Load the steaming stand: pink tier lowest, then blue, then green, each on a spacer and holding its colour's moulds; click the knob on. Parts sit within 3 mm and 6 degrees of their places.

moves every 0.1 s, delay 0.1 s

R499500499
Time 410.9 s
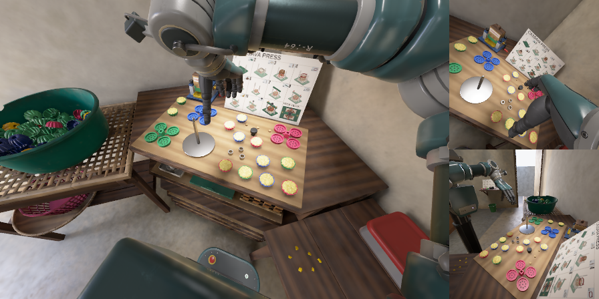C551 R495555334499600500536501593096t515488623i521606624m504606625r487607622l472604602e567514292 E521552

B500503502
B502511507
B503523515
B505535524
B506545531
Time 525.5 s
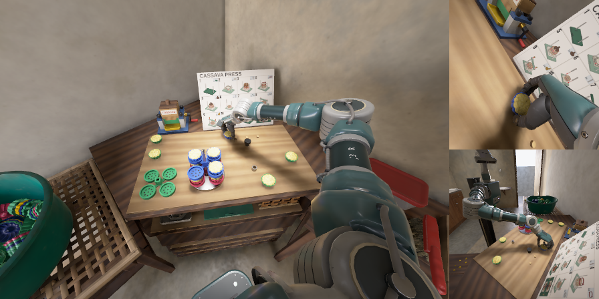C546 R505626404508600505445500584051t515512624i524578625m506580626r490540566l479539560e574553328 E472546

Rt501516498i500494499m500493498
Rt501514498i499493499r500500497
R499495497t500514498i499491499m500491498r500500497l501501497e500496501
R498488496r500500497
R493479488500498500500r500500497
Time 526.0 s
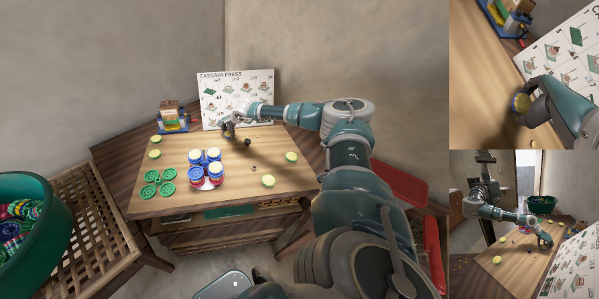C546 R505625403508600505445500584047t516516624i524578625m506579625r490540562l479540556e574553328 E472546

R485472477500494500500r500500497l500500498
R476467467500490500500
R471467461500488500500r500501497l500500498
R469470459500487500500
R467471459500487500500
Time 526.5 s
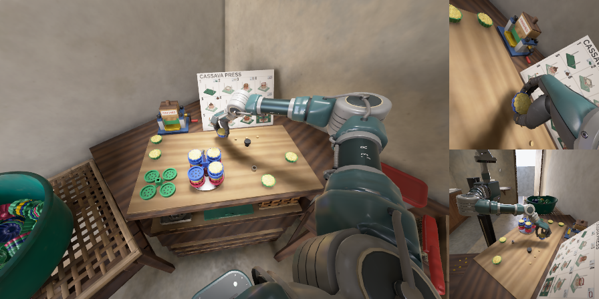C546 R495612390507600506434500576047t515515624i524577625m506579625r491540558l479540553e577548326 E472546

R466473458500487500500r499501499l500501499e496488501
R464475458500487500500e492487503
R464477457499487500500
R465478456499487500500m500492499r500502499l500501499
R467480454500487500500
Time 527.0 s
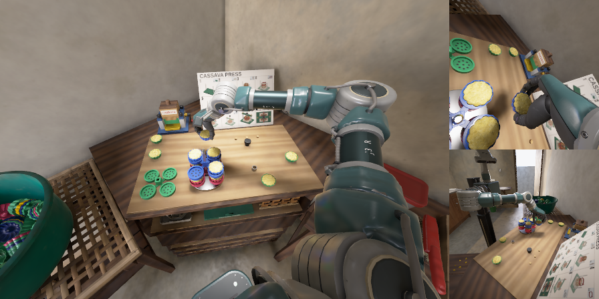C546 R478598370506600507419500559047t515515624i524577625m506579625r490541557l478541552e575542327 E472546

R469483452500487500500
R476488450500488500500
R485493450500489500500e498492500
R499502451500489500500
R511510453499489500500
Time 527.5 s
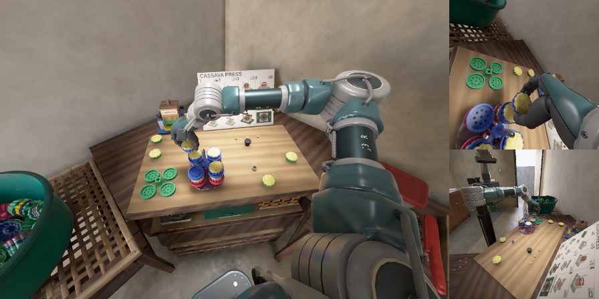C546 R467592346504599509409500541047t515515624i524577625m506579626r490543556l478542551e570538329 E472546

R517516461499490500500
R515518473499494500500
R509517484500497500500
R503513493
R501507497
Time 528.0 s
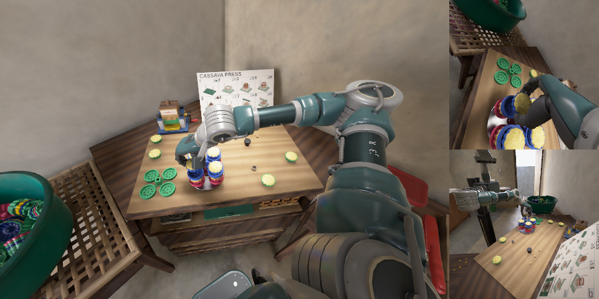C545 R473600332503600509404500529047t515515624i524577625m506578626r490543556l478542551e577542326 E472546

R500503499
hold
hold
hold
R500503498
R500507498
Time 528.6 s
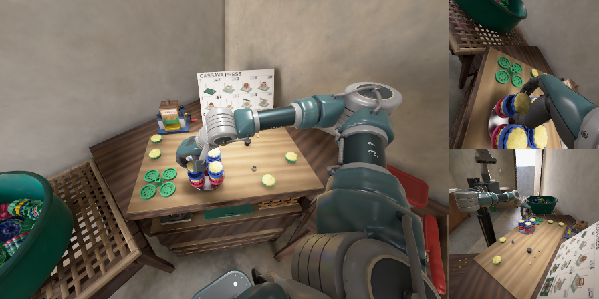C545 R473601332503600509404500529047t515515624i524577625m506578626r490543556l478542551e577543326 E472546

R500511498499500499500
R500512498t501511499i500495500m500494499
R499510498500500500500t500504500i500498500m500498500
R499505499t500499500i500501500m500501500
Rt500499500m500501500
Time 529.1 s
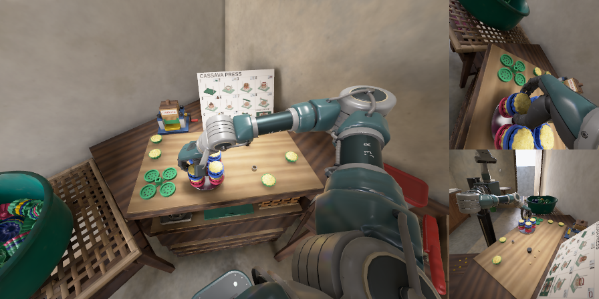C546 R473606332503600509404500529049t515515625i524578625m506579626r490543556l478542551e577545327 E472546

R500500499t500498500i500502500m500502500
Rt500498500i500503500m500502500
Rt500495500i500506500m500505500r500499501l500499501
Ri500505500r500499502
Rt500497500r500498506l501498505
Rr500499504l501499504
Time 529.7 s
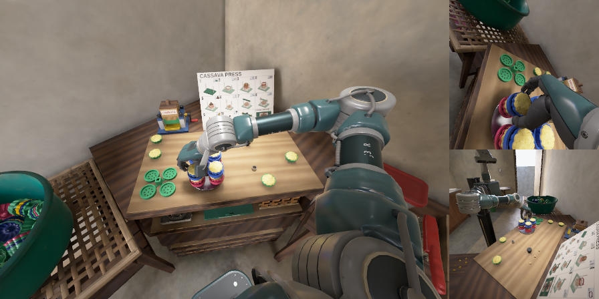C545 R473607332503600509404500529060t515509625i524584625m506585626r490542557l478541552e577545327 E472546

R500494498r500497504l501499506
R500485498r500498503
R503472500499503500500t500506500i500494500m500494500r500500505l500499504
R509459503497508501500t500511500i500489500m500488500e513484490
R520455507495513502500t500511500i500488500m500488500
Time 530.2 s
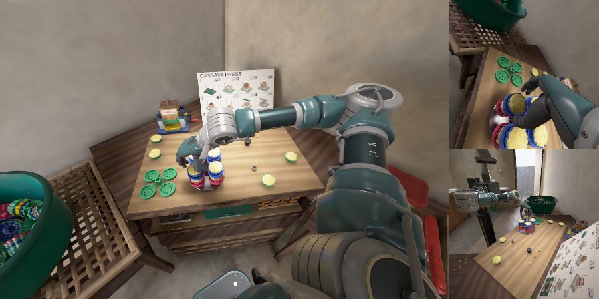C546 R474599332503600508405500532056t515511625i524582625m506582626r490540565l479539559e578543326 E472546

R532459511495515503500t500511500i500490500
R542472515494517503500t500503500m500494500
R548486517494517503500t500503500
R550503518494517503500t500501499m500498499
R551517517494518503500t500507498i499496499m500496498r500500499l500500499
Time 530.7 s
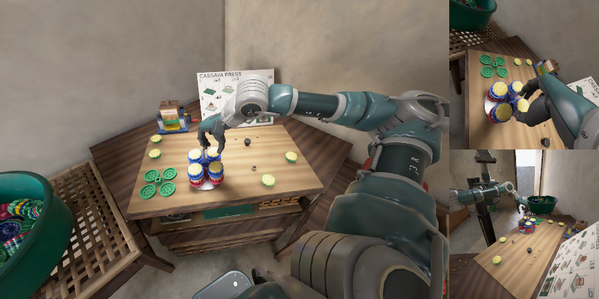C545 R493585339498600498418500557033t515522625i524570625m506570626r490540566l478539560e593542314 E472546

R551526516494518504500t500501500i500499500m500499500r500499500l501500500
R551529515495519505500t500505499i500497499m500497499r500500499l501500499
R551529514496519505500t500499501i500502501m500502501r500500501l501500500
R552529513496519505500i500502500
R549531512496518505500e519517457
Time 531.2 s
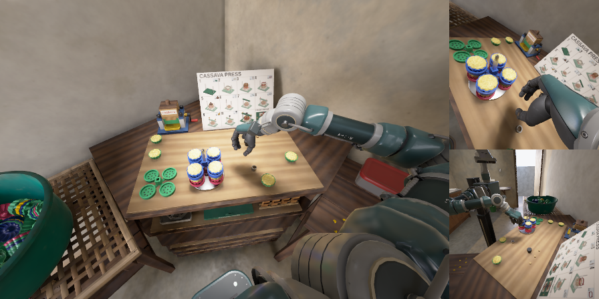C545 R518598348487599490440500580027t515526624i524568625m506568625r490540566l479539559e609553294 E472546

R545534511497517506500t500499500
R534534508498514505500
R521532504498510503500
R508525502
R501516500
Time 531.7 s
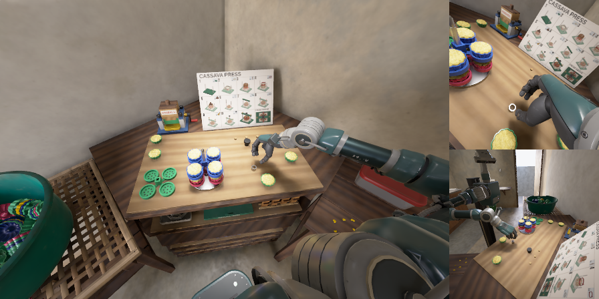C545 R535614352477597489461501592030t515524624i524570625m506569625r490540566l479539559e615559278 E472546

R499508500
hold
hold
hold
R493510496
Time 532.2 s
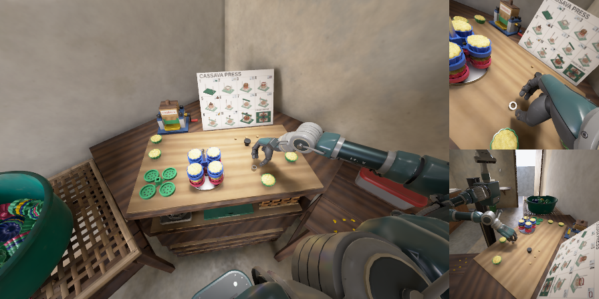C545 R535617352477597489461501592030t515524624i524570625m506569625r490540566l479539559e615558278 E472546

R488520494
R490525495
R495522498t500501500i500498500m500499500
R499516499501501500500t500504499i500499500m500498499r500500499
R499510498t500501500m500499500
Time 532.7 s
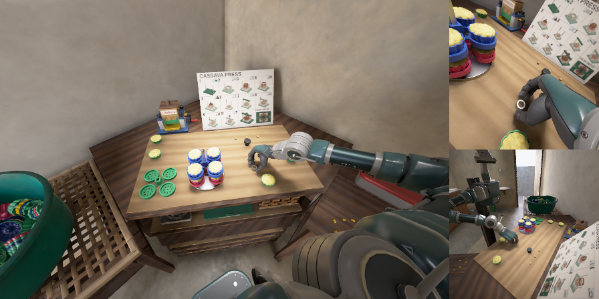C545 R532627351477597489461501592029t515525624i524569625m506569625r490540566l479539559e614557282 E472546

R499504498t500502500m500498500
Rt500506499i500498499m500497499r500500498l500501499
Rt501510498i499495499m500495499r500500497l500500497
Rt500506499i500497500m500497500
Rt500505499i500497500m500497500r500500497l501500497
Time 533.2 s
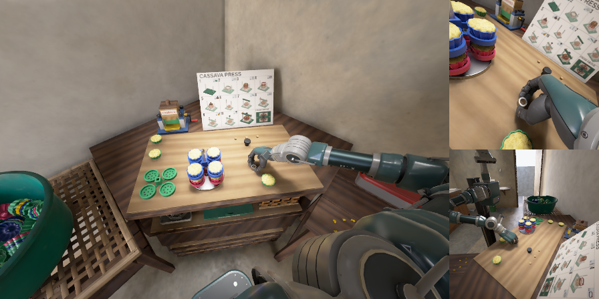C545 R532628351477597490461500592017t516533623i523565624m506565624r490540564l479539557e614557283 E472546

R500499498r500500497
R499492498t500505498m500497499l501501498
R497482498t501505499r500500497l500500498e502503494
R489467498500499500500i499497499m500496499l500500498e501504497
R481456496t500502500i499497500m500497500r500501497l500500498e499503502
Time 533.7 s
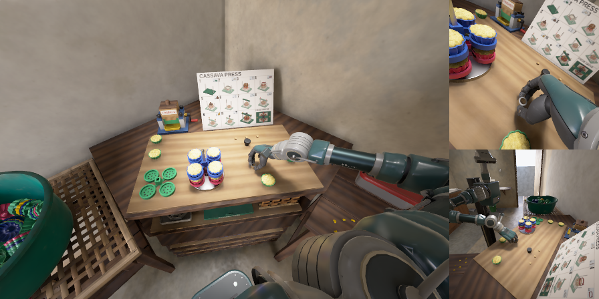C545 R532624351477597490461500592016t516534623i524565625m506564624r491540560l479540554e614557282 E472546

R472452494500498500500l500501498
R466452493500498500500t500504499
R462455492500497500500t500506499i500497499m500497499r499501499
R461456492t500505499l500501499
R460458492500498500500t500506498r499501499
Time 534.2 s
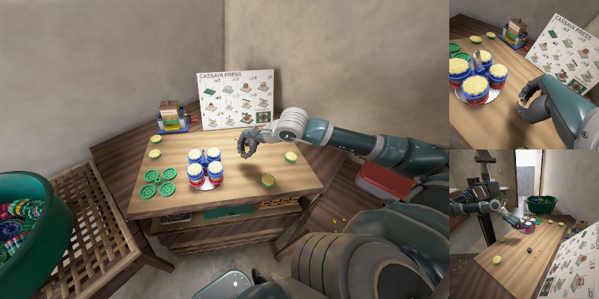C545 R517601348477597489458500591016t515533623i523564625m506563625r490541557l479541552e612556289 E472546

R458459493500498500500t501505499r500501499
R454464493500497500500t501504499i500498500r500502499
R451469493t501505499m500496499
R450479492500498500500e466474536
R453489493500498500500t500506499i499497499
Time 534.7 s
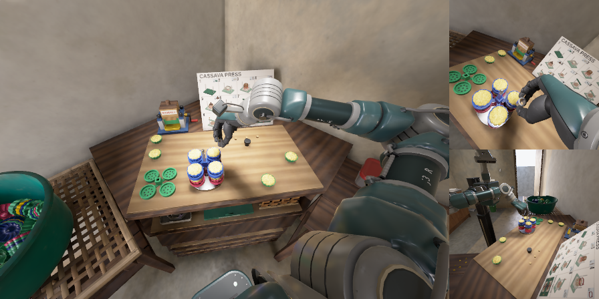C545 R495584345478597489455500589016t516533624i524564625m506563625r490543556l478541551e599546308 E472546

R464500494
R477508495
R490510497
R496508498
R499505498
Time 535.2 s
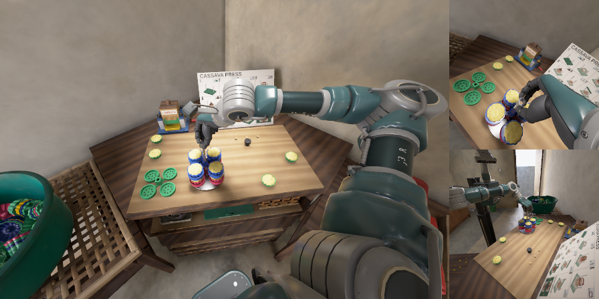C546 R482585343478597488453501588015t516533624i523564625m506563625r490543556l478541551e587539319 E472546

hold
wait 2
R500500498
R501502498
R500505498
R500508498500499500500
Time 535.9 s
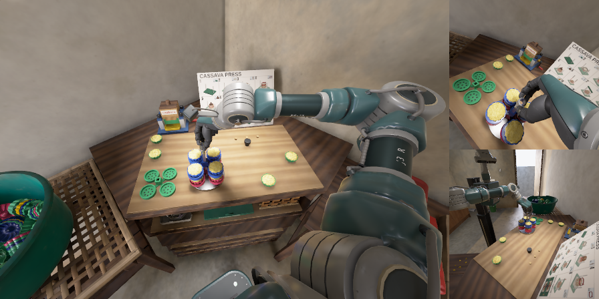C545 R482587343478597488453500589015t516533624i523564625m506563625r490543556l478541551e587540319 E472546

R499509498
R500511498
R500513498
R500516498
R499521498
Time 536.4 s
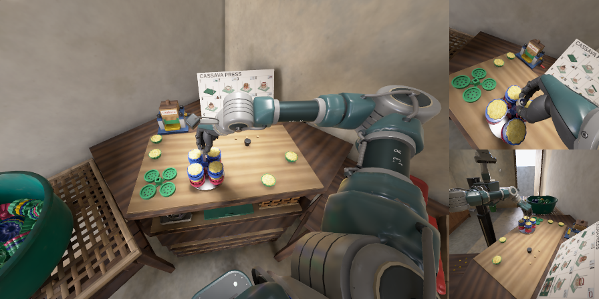C545 R482592343478597488453501588015t516533624i523564625m506563625r490543556l478541551e587542319 E472546

R499525499
R499523499
R500517499t500505499i500498500
R500509498t500502500i500499500m500499500
Rt500499500i500501500m500501500
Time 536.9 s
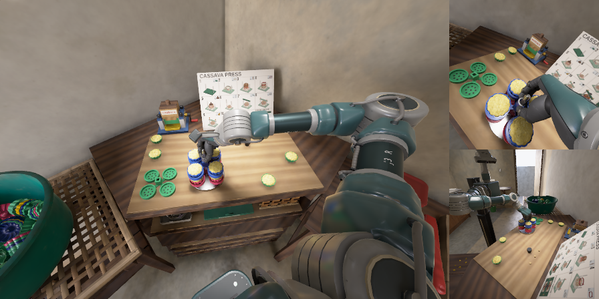C545 R482603343478597488453501588016t516532624i523564625m506562625r490543556l478541551e587545320 E472546

R499500499t500499500i500502500m500502500
R499500499t500498500i500502500m500502500
Rt500498500i500503500m500503500
Rt500497500m500503500
Rt500497500i500501500r500499501l500499501
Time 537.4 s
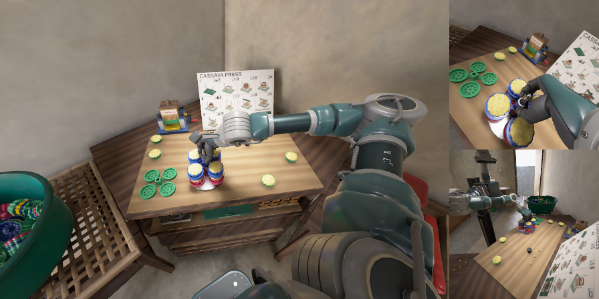C545 R482603343478597488453501588021t516530625i523567625m507566625r490543556l478541551e587546320 E472546

Rt500497500m500502500r500500503l501498503
R500496498r500498506l500498505
R500488499r500499503
R503483503i500501500r500497504
R507483511r500498504l501500502
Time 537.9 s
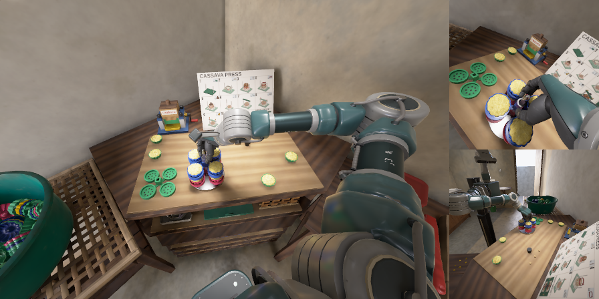C545 R482600343478597488453501588026t515526624i523567625m507568625r490541561l478539556e587545320 E472546

R507486520500501500500t500498500i500502500m500501500l501500502e506495495
R501487528e497493501
R488490528500502501500r500501502l500500502e487492509
R475495521499504502500
R462501509499507502500
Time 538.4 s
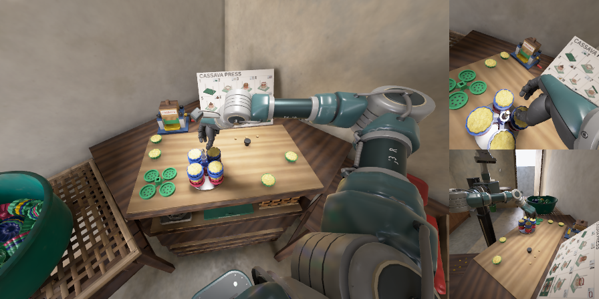C545 R481594355477597488455500589029t515525624i523569625m507569625r490540565l479539558e586542320 E472546

R451507496499509502500
R446511485500510503500
R446515477500510504500
R449517471499510504500e447503519
R452519467499510504500
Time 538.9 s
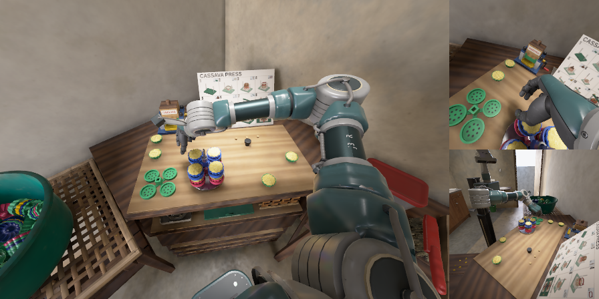C546 R457599350471595490469501595029t515525624i523569625m507569625r490540566l479539559e564541332 E472546

R454522466499510504500
R457525466500510504500
R465526471500509503500
R477525479500506502500
R488521488
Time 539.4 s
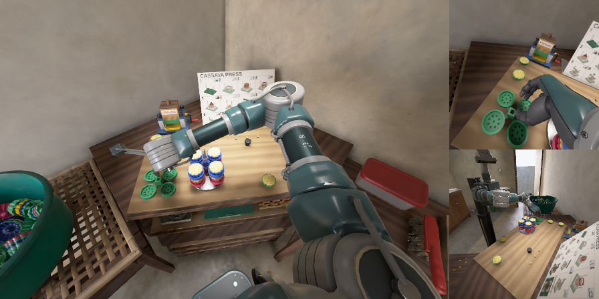C545 R436611335464593494485500599029t515525624i523569625m507569625r490540566l479539559e537547338 E472546

R496514494
R499508498
hold
hold
hold
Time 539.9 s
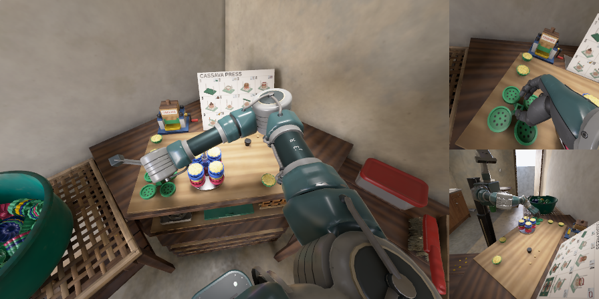C546 R434617334464593494486500599029t515525624i523569625m507569625r490540566l479539559e532552338 E472546

R500508499
R501516499
R501521499
R500519499t500501500i500499500m500499500
R500515498t500505499i500498500m500498499e498505500
R500510498t500501500i500499500m500499500e499503500
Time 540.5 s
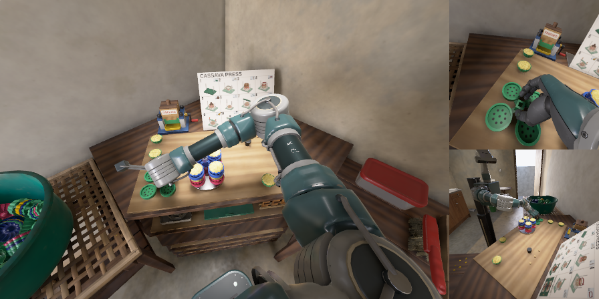C546 R435624334464593494486501599029t515525624i523569625m507569625r490540566l479539559e531556338 E472546

R500505499
R500502499
hold
Rt500502500i500498500m500498501
Rt500505500i500496500m500496501
Ri500496500m500496500
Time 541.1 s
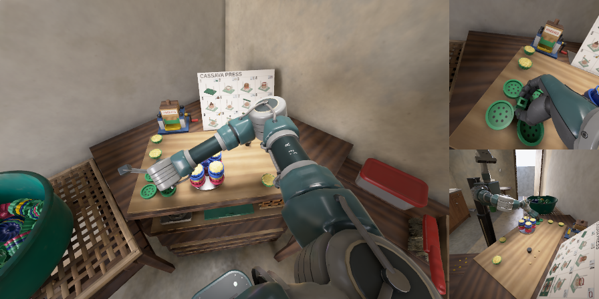C545 R435627334464593494486500599026t515526624i523568625m507567625r490540566l479539559e531557338 E472546

Rt500505500i500495500m500494500
Rt500499500i500495500m500499500
Rt500501500i500499500
Rt500508498i500498499m499497498r500500499
Rt501516495i499496498m499494497r500500497l501500498
R500498499t502519494i499493498m499492497
R500491499i499493498m500492497r500500497l501501497
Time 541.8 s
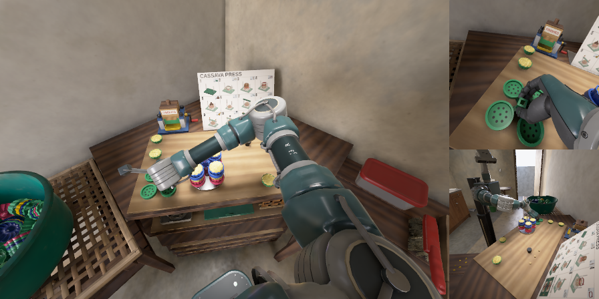C545 R435627334464593494486501599017t515531624i524563625m506562625r490540565l479539559e531557338 E472546

R501480499i499492498m500491497r500500497
R504465500t501516495m500491496r500500497l500500498
R511453501r500500497l500500498
R519448502
R527449503r500500497l500501498
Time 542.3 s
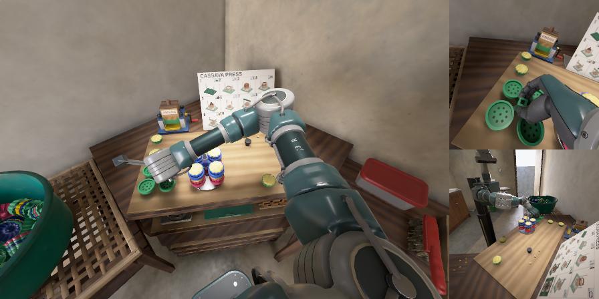C546 R437615334464593494486500599016t515531624i523563625m507562625r490540561l479540555e535550338 E472546

R533454505
R537457507r500501498l500501498
R540460507e549480487
R541461507
R544465506r499501499l500501499
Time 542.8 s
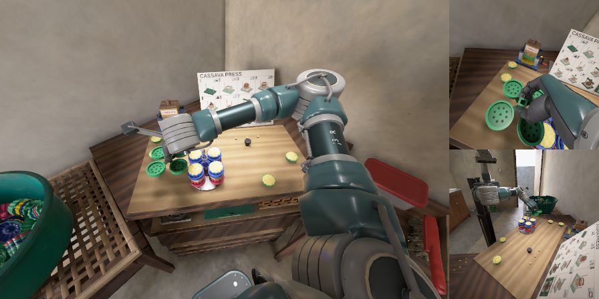C546 R454592337464593495486500599016t515531624i523563625m507562625r490541558l478541552e555538334 E472546

R546470507
R547480508
R544490508t502516495r500501499
R534501506
R521507503
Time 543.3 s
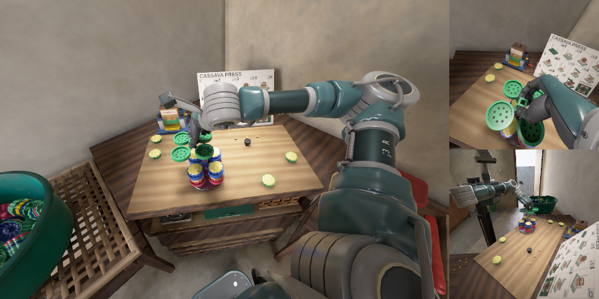C545 R476580342463593494486500599016t515531624i523563625m507562625r490542557l478542551e581538323 E472546

R509510500
R502508499
R500504499
hold
hold
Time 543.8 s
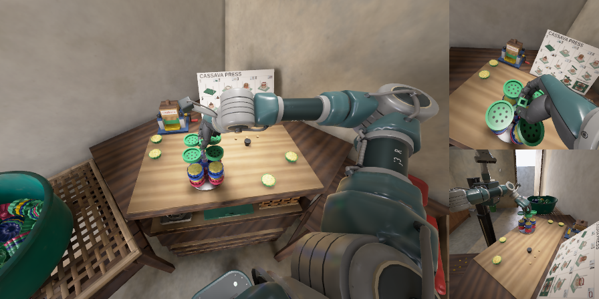C546 R482584343464593494486500599016t515531624i523563625m507562625r490542556l478542551e586541320 E472546

hold
R498500498501500500500
R497502498502500500500
R497505497502500500500
R499507498
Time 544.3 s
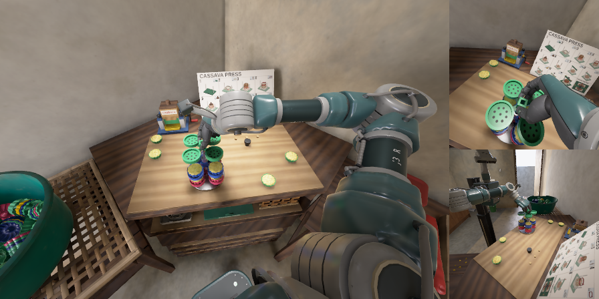C545 R481584343464593496486499599016t515531624i523563625m507562625r490542556l478542551e586541320 E472546

R500509498
R500510499
R499512499e500503500
R499515498e499503500
R499516498e500505500
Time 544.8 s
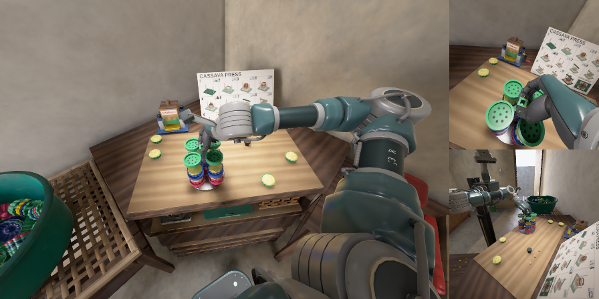C545 R481590343464593496486498599016t515531624i523563625m507562625r490542556l478542551e586543320 E472546

R499515498e500506500
R499511499e500505500
R499509498t502512497i499494498m499494498e502502499
R499505498t500504499i500498499m500498499e501502499
R499503498t500499500i500501500m500501500
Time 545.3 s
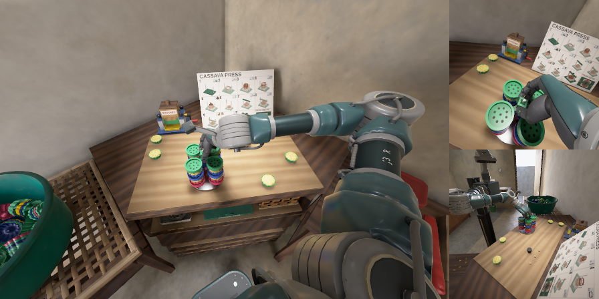C545 R481597343464593496486498599016t515531624i523563625m506562625r490542556l478542551e585545321 E472546

R500500499t500499500i500502500
Rt500498500i500502500m500502500
Rt500498500i500503500m500502500
Rt500496500i500504500m500504500
Rm500504500r500499502l500499501
